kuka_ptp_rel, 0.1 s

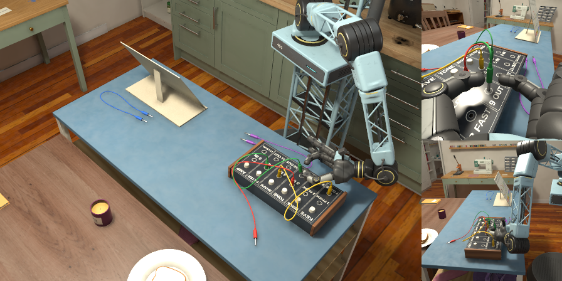R joints -61 65 15 92 -67 100 -106, 459 460 109, 65 -73 -21, -75 -66 0, 23, tips 0 -24 158, 30 121 160, 0 22 160, -30 121 160. Torso joints 591. Base. Camera 1332 1197 1325, -38 -60 -70, -84 54 0

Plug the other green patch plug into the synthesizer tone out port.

PTP_REL {A1 1.59, A2 -1.92, A3 1.21, A4 1.62, A5 0.22, A6 -2.70, A7 -0.37}
GRIP(21.5)
SET_index({index_x 0.0, index_y 1.1, index_z -0.6})
